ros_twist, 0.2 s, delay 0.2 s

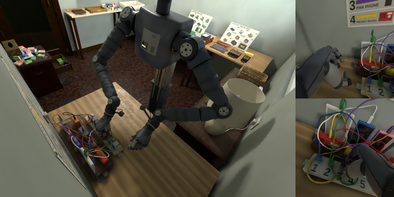R 519 92 54, 9 33 -94, 99 -8 7, 0, tips 16 39 124, 17 56 125, 7 45 63, -10 43 56, -22 42 51. L 476 255 144, 57 -33 -75, -77 -53 -36, 18, tips 17 -24 107, 17 -70 108, 6 -44 74, -10 -40 66, -22 -39 59. Base. Camera 708 497 856, -56 -42 -72, -69 71 12

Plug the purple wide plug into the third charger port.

right_twist: {linear: {x: -0.002, y: -0.001, z: -0.005}, angular: {x: 0.01, y: -0.03, z: 0.12}}
right_gripper: {position: 0.000}
right_thumb: {thumb_x: 0.000, thumb_y: 0.000, thumb_z: 0.000}
right_index: {index_x: 0.000, index_y: 0.000, index_z: 0.000}
right_middle: {middle_x: 0.000, middle_y: 0.000, middle_z: 0.000}
right_ring: {ring_x: 0.000, ring_y: 0.000, ring_z: 0.000}
right_little: {little_x: 0.000, little_y: 0.000, little_z: 0.000}
left_twist: {linear: {x: 0.000, y: 0.000, z: 0.000}, angular: {x: 0.00, y: 0.00, z: 0.00}}
left_gripper: {position: 0.018}
left_thumb: {thumb_x: 0.000, thumb_y: 0.000, thumb_z: 0.000}
left_index: {index_x: 0.000, index_y: 0.000, index_z: 0.000}
left_middle: {middle_x: 0.000, middle_y: 0.000, middle_z: 0.000}
left_ring: {ring_x: 0.000, ring_y: 0.000, ring_z: 0.000}
left_little: {little_x: 0.000, little_y: 0.000, little_z: 0.000}
cmd_vel: {linear: {x: 0.000, y: 0.000}, angular: {z: 0.00}}
